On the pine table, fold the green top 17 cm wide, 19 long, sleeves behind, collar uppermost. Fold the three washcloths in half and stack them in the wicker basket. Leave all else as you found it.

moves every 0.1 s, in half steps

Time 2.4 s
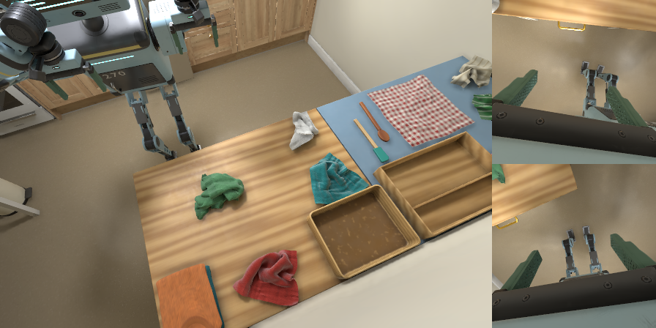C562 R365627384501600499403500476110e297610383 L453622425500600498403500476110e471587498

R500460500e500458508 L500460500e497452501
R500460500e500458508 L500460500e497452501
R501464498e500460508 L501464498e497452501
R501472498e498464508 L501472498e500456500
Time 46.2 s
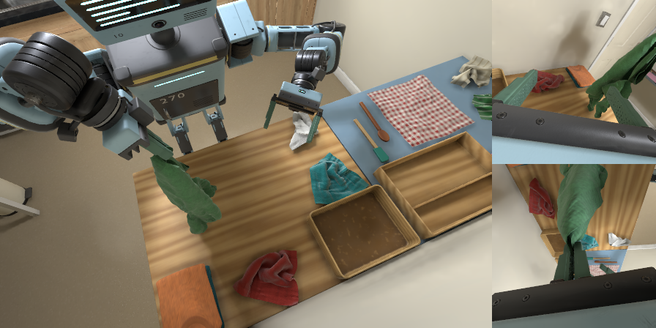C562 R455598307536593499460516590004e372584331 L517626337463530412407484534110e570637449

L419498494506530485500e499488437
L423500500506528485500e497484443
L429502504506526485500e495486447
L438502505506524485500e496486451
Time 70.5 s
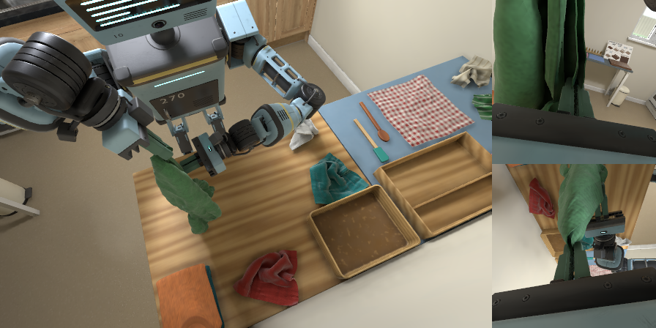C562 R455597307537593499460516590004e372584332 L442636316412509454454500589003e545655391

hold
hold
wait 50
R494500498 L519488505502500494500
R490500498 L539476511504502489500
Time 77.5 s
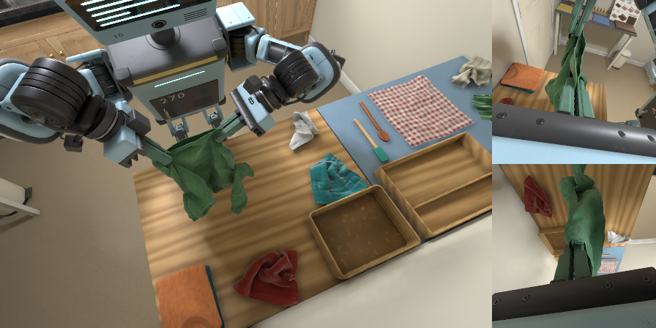C562 R453605308542591502462516591004e363589329 L475606324419547465460500592003e554625397

R505512504 L514476501503500493500
hold
R502500501
R502500501500500500515 L501500498
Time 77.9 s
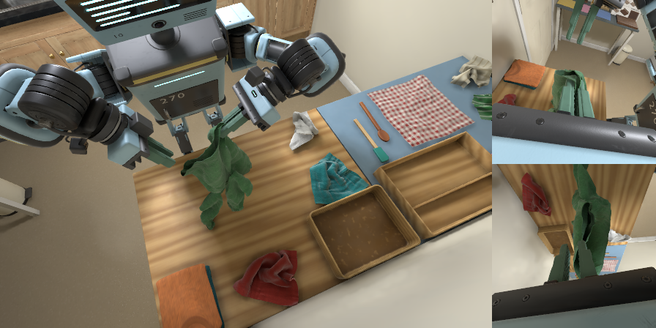C562 R453607309544590502462516591015e362590328 L477603324421550466460500592003e553622396

hold
hold
hold
R500500500500500500515
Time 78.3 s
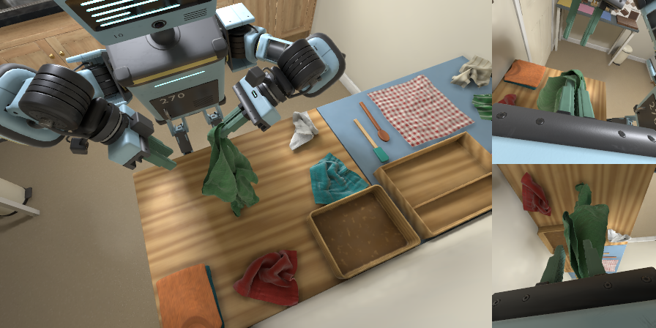C562 R453607309544590503462516591030e362590328 L477603324421550465460500592003e553622396

hold
hold
hold
R496500499500498500500 L500496500
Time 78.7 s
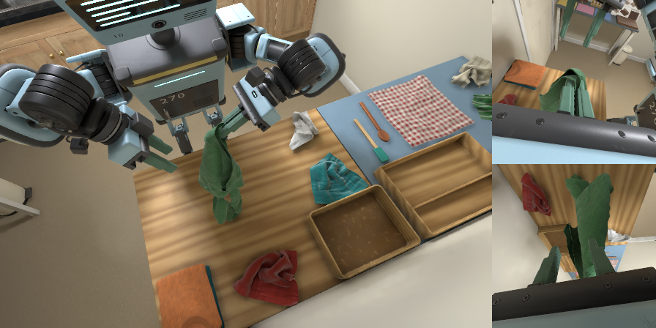C562 R453607309544590503462516591045e362590328 L477603324421550465460500592003e553622396

R483496493494490498500 L504480501501500496500e494476498
R468490489489480496500 L506462500503500493500e489458496
R458488488486476492500 L506452500504500489500
R456490487486476492500 L506454500506500490500
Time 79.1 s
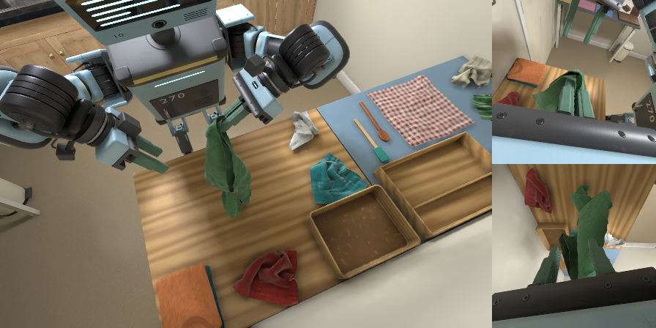C562 R448605307546589502452523585045e357592328 L479597324423555467460500592003e551615395

R458488486488476493500 L508452501504500489500
R458488486487476495500 L511454500504500489500
R458488488485476494500 L511452500504500489500
R459490488485476494500 L508456501504500491500
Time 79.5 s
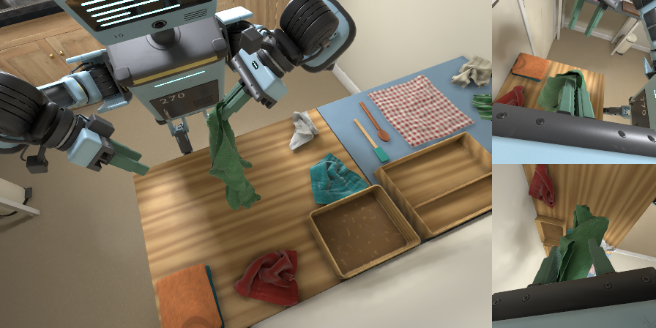C562 R440603304550587501441533574045e349595328 L480588324428561468460500592003e545605392

R467500491486476492500 L504472501502500494500
R474508494484476492500e466514504
R479512494481478493500e465514506
R478510496481478493500e466522504
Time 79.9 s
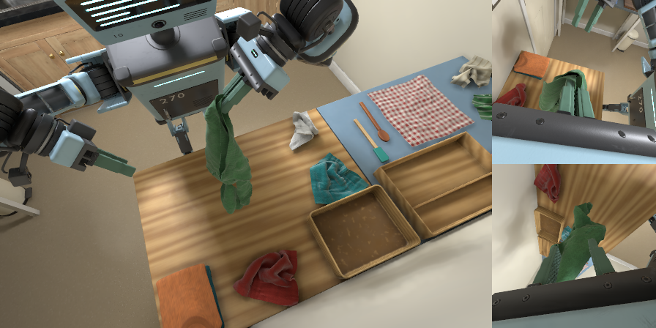C562 R432603302555583500431546555045e342598329 L481583324430564469460500592003e543602392

R476512495481478493500
R476512495481476493500
R476512495481476493500
R478512496482478491500
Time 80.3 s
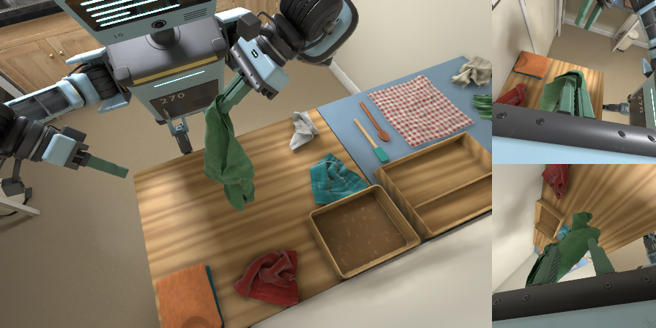C562 R428606301559580499426555538045e335604329 L481583324430564469460500592003e543602392

R478512496482478491500
R478512496481478493500
R476512495481478493500
R477510497481478493500
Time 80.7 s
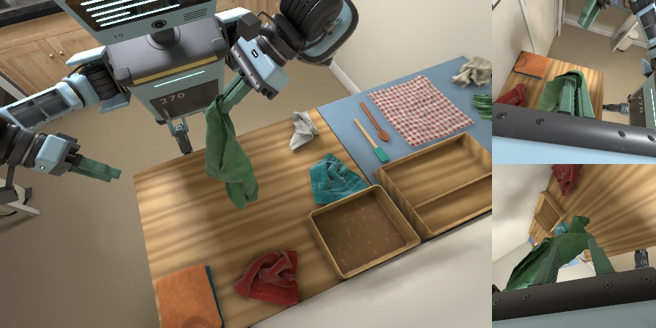C562 R423608300564576498425564517045e329609331 L481583324430564469460500592003e543602392

R486506499489486496500
hold
hold
hold
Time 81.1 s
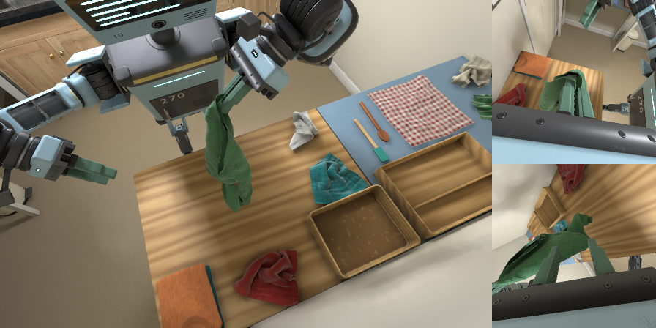C562 R421609300567574498426567507045e327611331 L481583324430564469460500592003e543602392

hold
hold
hold
hold
